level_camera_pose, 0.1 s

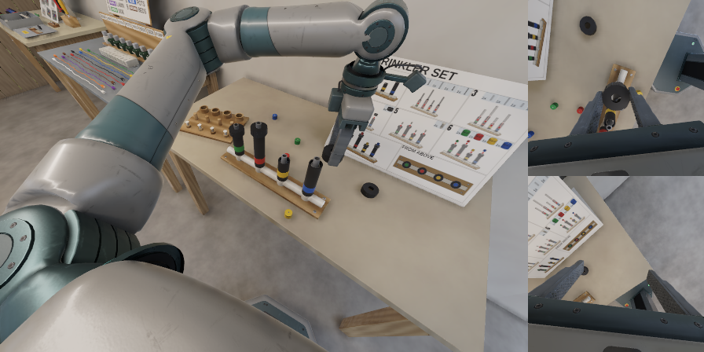R 566 145 240, 0 100 0, 9 0 -100, 128. L 177 345 365, 0 100 1, -20 1 -98, 51. Base. Camera 563, 0 77 64, 100 0 0
R641536310500600500509500400128 L544586341500600501480501402051 B500500500

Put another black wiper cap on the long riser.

L543586340499600500482500402043
